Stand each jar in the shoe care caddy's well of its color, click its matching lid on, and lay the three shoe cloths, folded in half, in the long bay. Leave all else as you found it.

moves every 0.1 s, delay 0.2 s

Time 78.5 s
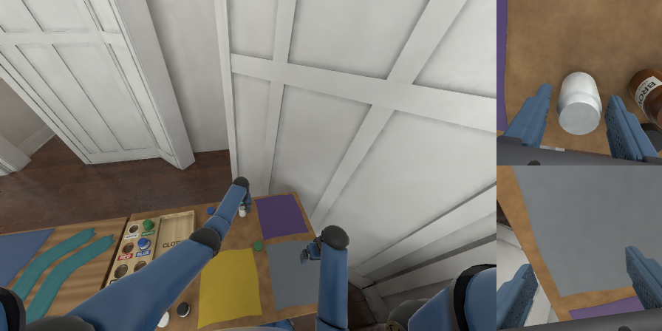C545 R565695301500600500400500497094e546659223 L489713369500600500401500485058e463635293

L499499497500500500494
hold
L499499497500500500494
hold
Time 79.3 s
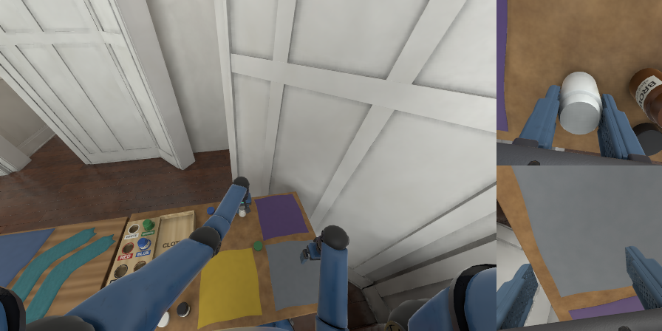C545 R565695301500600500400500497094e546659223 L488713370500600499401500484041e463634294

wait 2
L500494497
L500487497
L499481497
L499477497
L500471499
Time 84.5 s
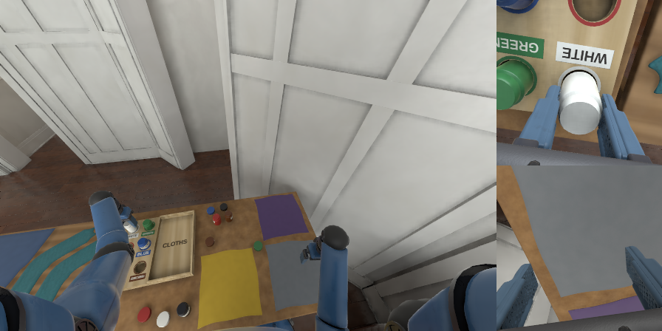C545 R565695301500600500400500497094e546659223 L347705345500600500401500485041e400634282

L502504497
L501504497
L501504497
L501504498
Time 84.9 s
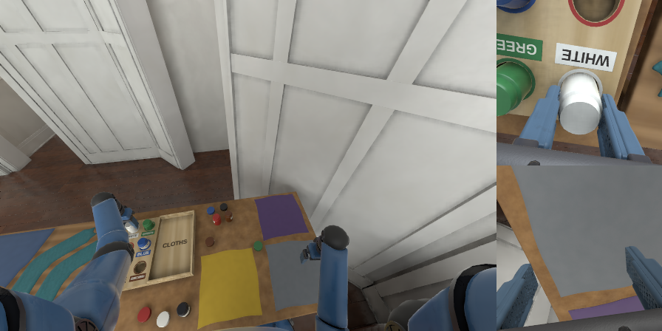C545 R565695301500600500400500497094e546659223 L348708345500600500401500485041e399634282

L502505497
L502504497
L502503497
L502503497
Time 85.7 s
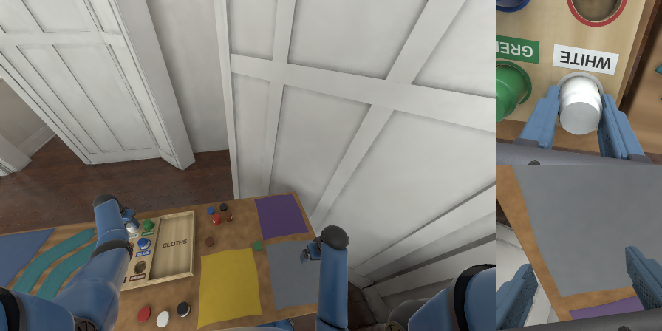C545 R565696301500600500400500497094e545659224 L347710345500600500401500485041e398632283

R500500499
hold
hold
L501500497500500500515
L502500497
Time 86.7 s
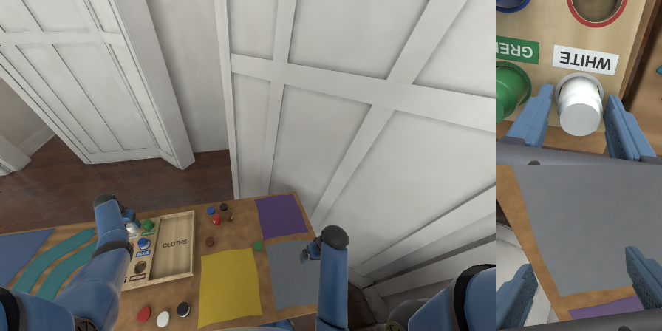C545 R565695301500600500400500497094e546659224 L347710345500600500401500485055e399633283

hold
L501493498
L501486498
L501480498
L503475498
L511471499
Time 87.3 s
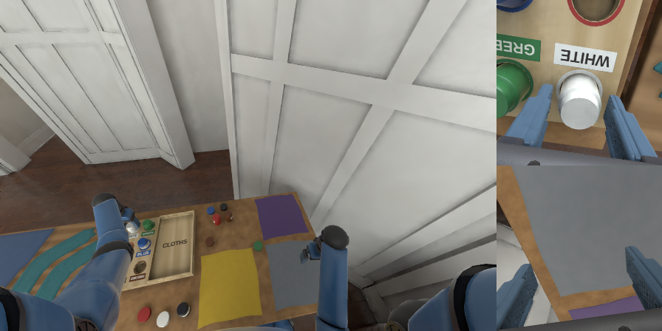C545 R565695301500600500400500497094e546659223 L347708345500600500401500485056e399633282

L521472501500501500500
L534482503500505500500
L546493505500508499500
L550499505500508499500
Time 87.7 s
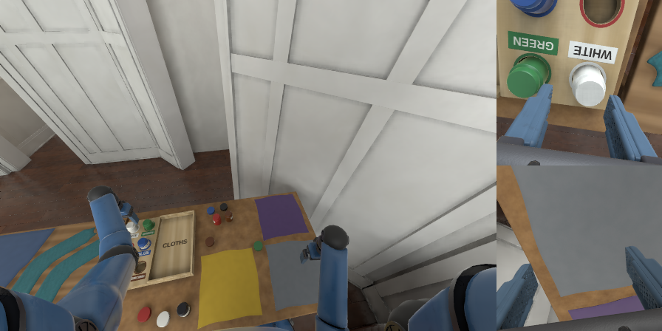C545 R565695301500600500400500497094e546659224 L351697345499600500401499485056e403637280

L551501505500508500500
L551501504500509500500
L550501504500509499500
L549501505500509499500
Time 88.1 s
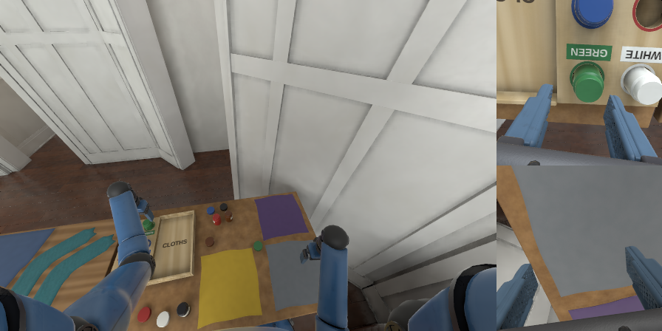C545 R565695301500600500400500497094e546659223 L373694348499600500400499497056e415645277

L550501505500508500500
L550500505500508500500
L550500505500509499500
L550500505500509499500
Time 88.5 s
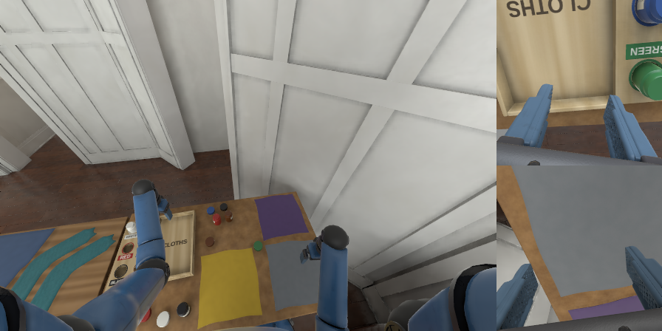C545 R565695301500600500400500497094e546659224 L395694351499600500401499511056e425649274

L550501504500508500500
L550501505500508500500
L550500505500509499500
L549500505500509499500
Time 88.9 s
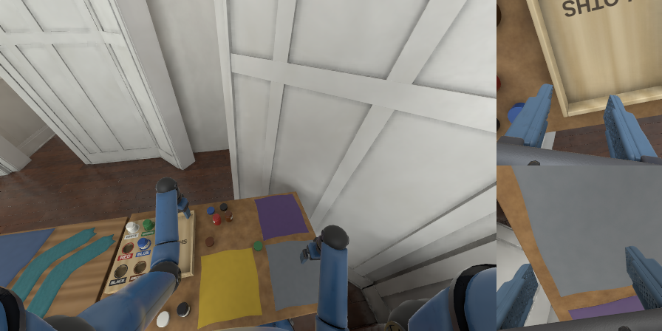C545 R565695301500600500400500497094e546659224 L414694353500600500402500522056e433651273

L549501505500509500500
L549504505500509500500
L546508504500508499500
L533520503501505499500
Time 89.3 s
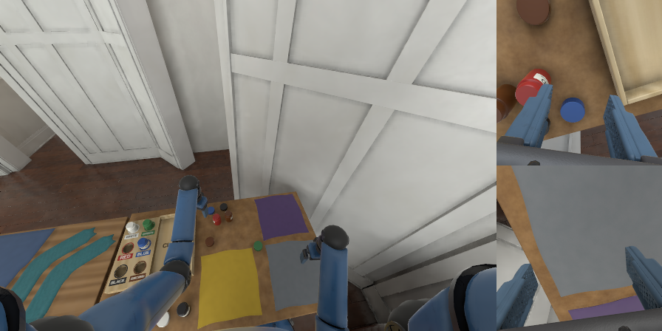C545 R565695301500600500400500497094e546659224 L439694356499600500407499537056e441651274

L518531501
L507533499500501500500
L501528498
L499521498
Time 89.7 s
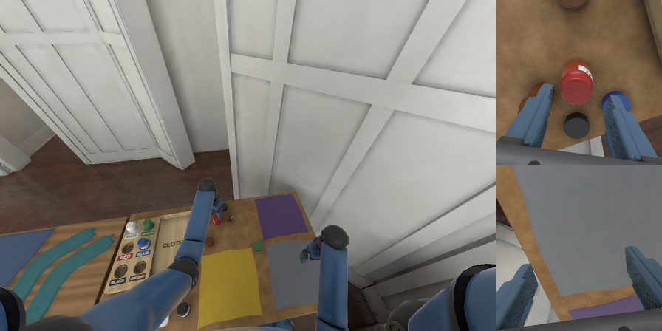C545 R565695301500600500400500497094e545659224 L453700357500600500410500544056e446650275

L499516498
L500508499
L500502499
hold
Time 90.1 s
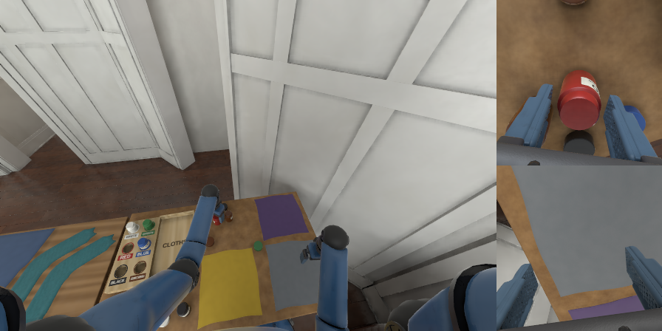C545 R565695301500600500400500497094e546659223 L454712357499600500410500545056e446650275

L500500498500500500494
hold
hold
hold
L500500498500500500494
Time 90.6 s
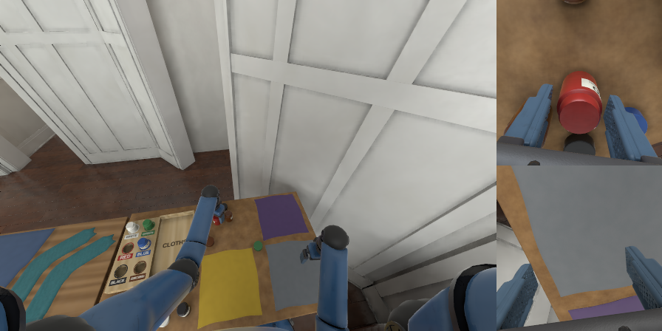C545 R565695301500600500400500497094e546659224 L454713357500600500410500545056e446650275

hold
L500500499500500500494
hold
L500500499501500500494
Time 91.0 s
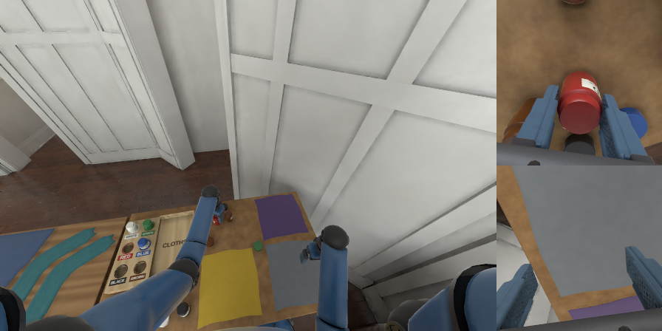C545 R565695301500600500400500497094e546659224 L454713357500600500410500545041e446650275

hold
L500500498
hold
hold
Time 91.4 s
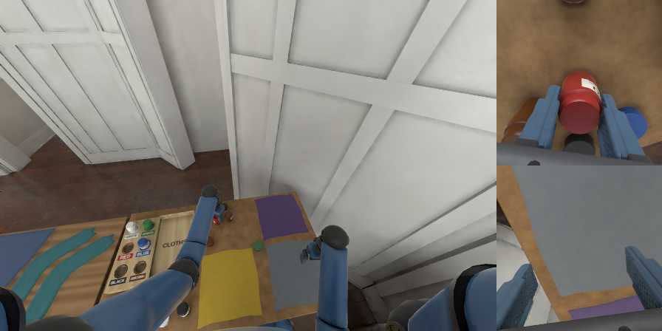C545 R565695301500600500400500497094e546659224 L454713357500600500410499545041e446650275

L500494498
L500487498
L500480499
L499474499
L497467498500499500500
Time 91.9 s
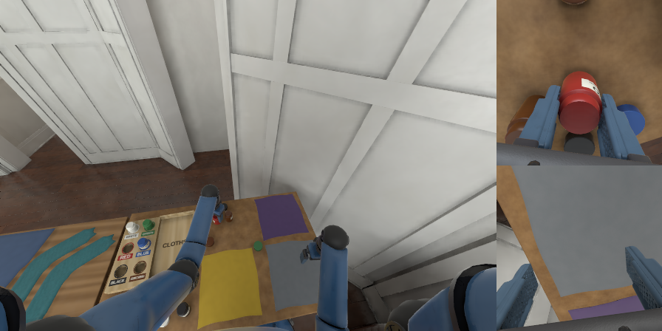C545 R565695301500600500400500497094e546659223 L454710357500600500410499545041e446650274

L492465496499498500500
L478473491499496500500
L465483486500493500500
L457492482500491500500
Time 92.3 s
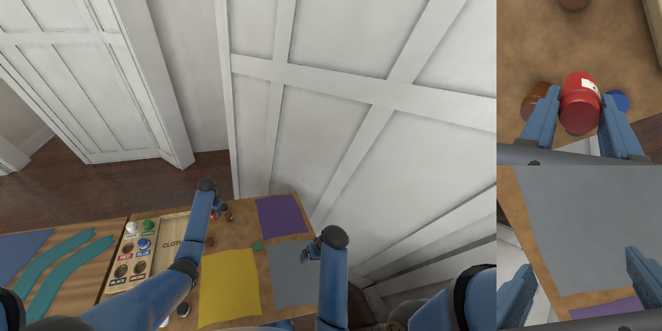C545 R565695301500600500400500497094e546659223 L453699357500600501410499544041e445650275

L454498481500491500500
L454501482500492500500
L454501482500492500500
L454500482500491501500
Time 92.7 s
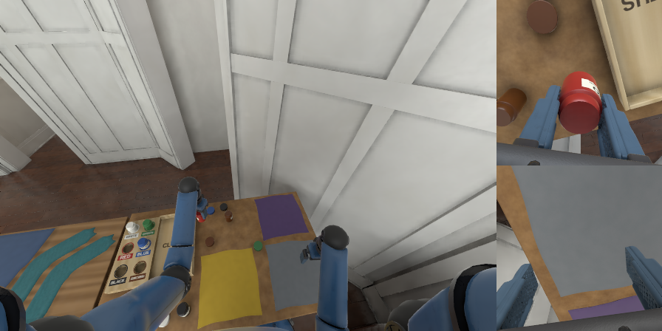C545 R565695301500600500400500497094e546659223 L438692351500600500406500533041e439653270

L454500482500491501500
L455500483500492500500
L455500482500492500500
L454500482500491501500
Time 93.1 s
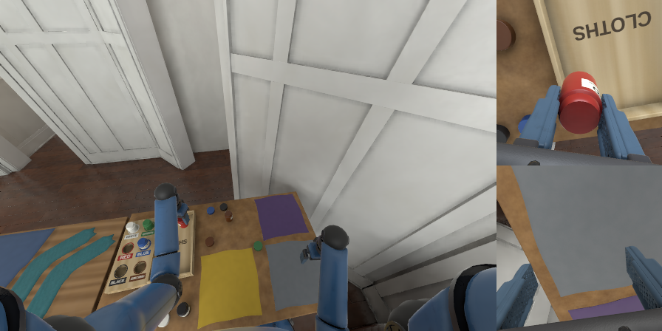C545 R565695301500600500400500497094e546659223 L414692343500600500402500519041e433654265

L454500482500491501500
L454500482500492500500
L454500482500491500500
L454500483500491501500
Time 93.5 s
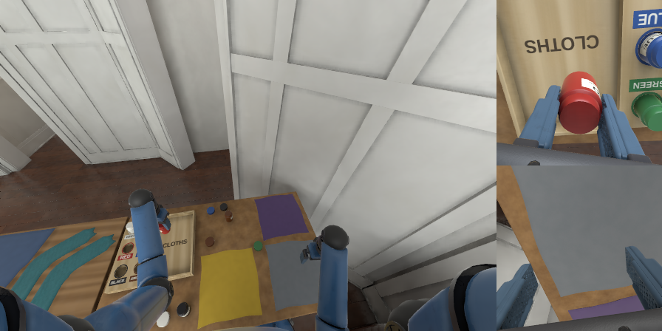C545 R565695301500600500400500497094e546659224 L394692336500600500400500506041e428654263

L454500483500492501500
L455500482500492500500
L456500482500492500500
L459503483500494501500
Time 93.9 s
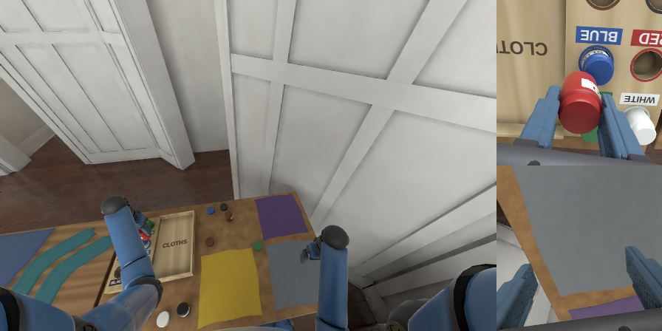C545 R565695301500600500400500497094e546659224 L374692329500600500400500493041e420652263

L464507486500497501500
L476515490
L488521494
L496519497
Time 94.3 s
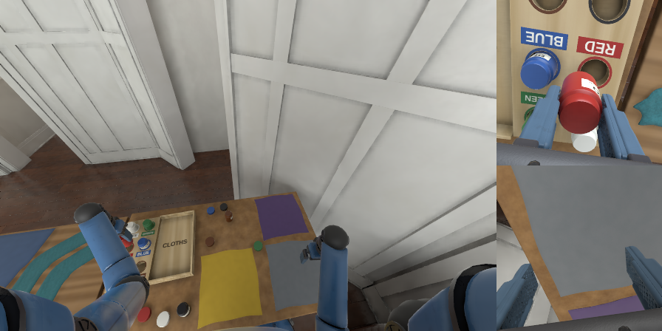C545 R565695301500600500400500497094e546659224 L355694323500600500401500485041e411649264

L500514498500500500500
L501508498
hold
hold
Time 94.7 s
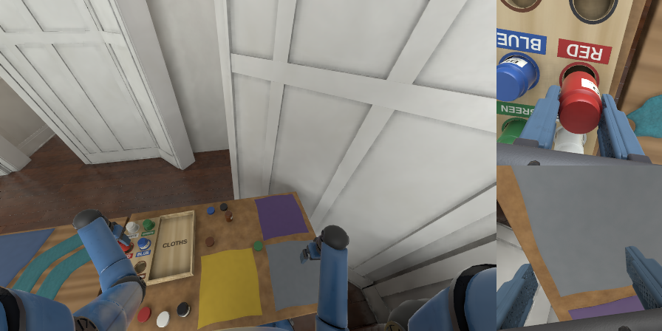C545 R565695301500600500400500497094e546659223 L352701321500600500401500484041e410649263

hold
L500501499
L500503500
L501504500
L501505499
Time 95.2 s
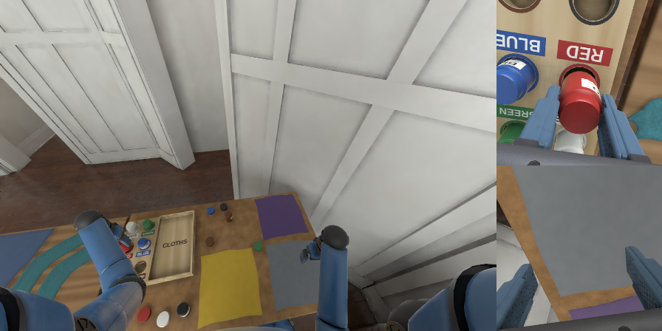C545 R565695301500600500400500497094e546659224 L352703321500600500401500484041e410649263

L500505498
L500505498
L500505499
L501507499
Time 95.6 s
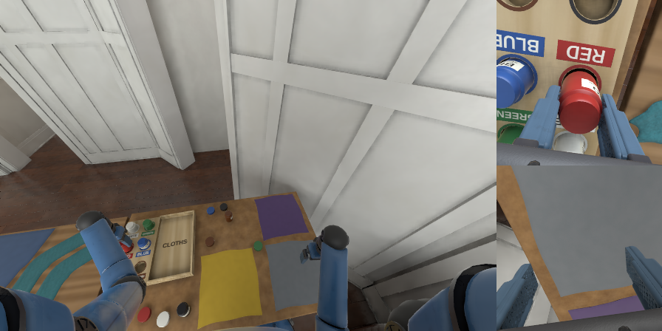C545 R565695301500600500400500497094e546659223 L352705321500600500401500484041e410649263

L500499499
R500500499 L500494499
hold
hold
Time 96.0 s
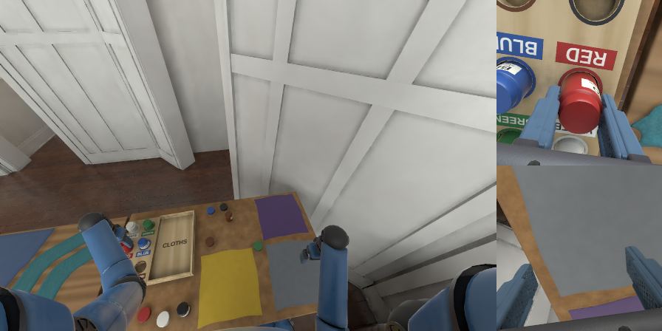C545 R565695301500600500400500497094e546659223 L352706321500600500401500484041e410649263

hold
hold
hold
R500501499
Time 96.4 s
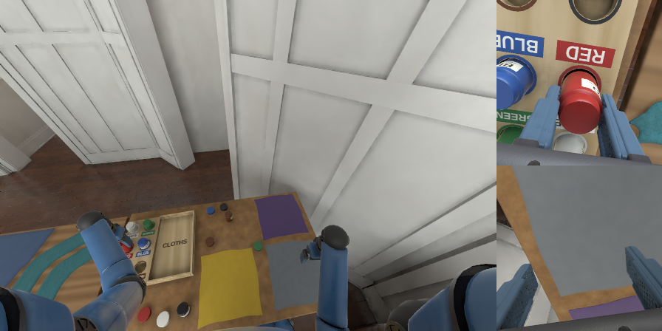C545 R565695301500600500400500497094e546659224 L352705321500600500401500484041e410649263

L501501498
L501503498
L500504498
L500505498
L500505499
L501506499
